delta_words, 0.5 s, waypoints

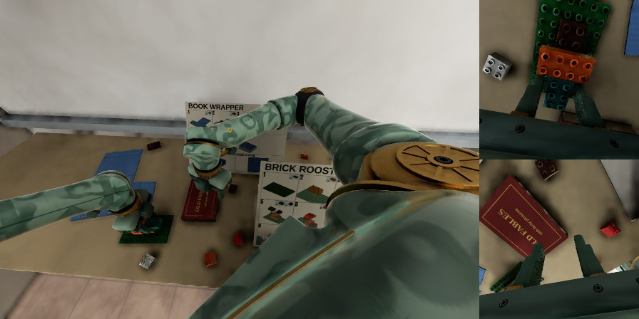R -80 450 255, 0 100 0, 87 0 -49, 42. L -296 528 191, 1 100 0, 0 0 100, 42. Base. Head -41 49. Camera 593, 0 75 66, 100 0 0

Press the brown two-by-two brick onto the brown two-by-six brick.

R right 6 down 7 away 11 ccw 12 L left 16 up 31 near 27 B500500500
